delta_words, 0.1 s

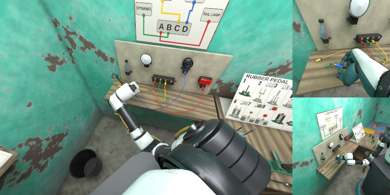R -111 540 518, -42 83 37, 65 -1 76, 0, tips 18 35 106, 19 56 108, 7 45 62, -10 42 56, -22 42 51. Base. Head -41 48. Camera 639, 2 76 64, 100 -2 0

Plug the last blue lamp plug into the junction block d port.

R right 50 up 20 near 5 tipnear 1 cw 10 tipleft 4 close 1t501509495i501491495m500500500r500500500l500500500
